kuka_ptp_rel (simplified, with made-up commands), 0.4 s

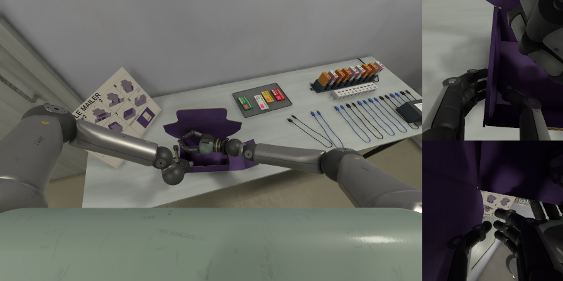R joints 42 27 -94 81 8 21 -59, 494 125 145, 23 96 -15, -95 19 -26, 2, tips 0 -11 144, 23 13 146, 0 9 146, -23 9 146. L joints 67 31 -126 111 -35 -64 -114, 429 140 39, 52 3 -85, 7 -100 0, 12, tips 0 14 143, 23 -15 145, 0 -15 145, -23 -15 145. Torso joints 871. Base. Head 0 60. Camera 121 0 801, 50 0 -87, 0 -100 0

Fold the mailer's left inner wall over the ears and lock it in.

R: PTP_REL {A1 -0.79, A2 -3.35, A3 0.17, A4 -2.84, A5 0.05, A6 -0.43, A7 -0.09}
R: GRIP(0.0)
R: SET_thumb({thumb_x 0.0, thumb_y 2.8, thumb_z -0.2})
R: SET_index({index_x 0.0, index_y -5.7, index_z 0.1})
R: SET_middle({middle_x 0.0, middle_y -2.1, middle_z -0.2})
R: SET_ring({ring_x 0.0, ring_y -2.1, ring_z -0.2})
L: GRIP(0.3)
